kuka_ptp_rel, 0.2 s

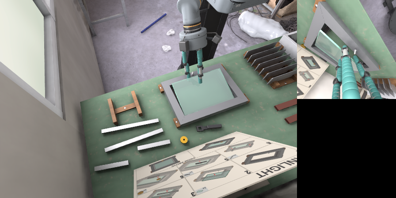R joints 29 45 31 127 56 35 -52, 419 -361 53, 47 0 -88, -88 0 -47, 50. Torso joints 761. Base. Camera 799 -657 661, -50 9 -86, 32 94 -9

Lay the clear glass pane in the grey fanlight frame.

PTP_REL {A1 1.05, A2 -4.53, A3 -1.20, A4 -0.77, A5 -6.61, A6 -3.04, A7 10.69}
GRIP(49.7)
